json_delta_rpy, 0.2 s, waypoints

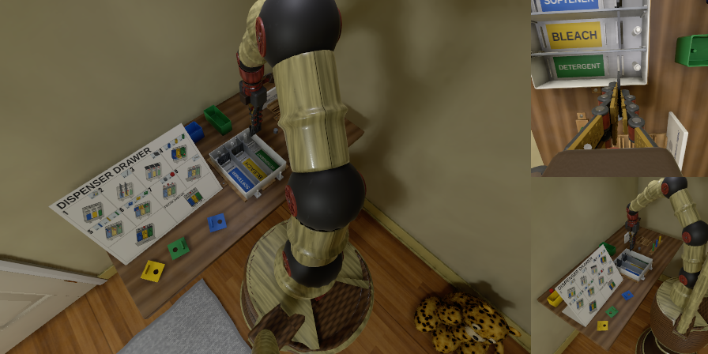R 537 -250 142, -1 0 -100, 100 1 -1, 3. Base. Camera 27 146 857, 36 -32 -87, -66 -75 0

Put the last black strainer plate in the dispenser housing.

{"arm": {"position": {"x": 3.6, "y": 23.8, "z": -1.9}, "rotation": {"roll": 0.5, "pitch": 0.0, "yaw": 0.0}, "grip": 0.00}, "base": {"forward": 0.1, "left": 0.1, "turn_left": 0.0}}
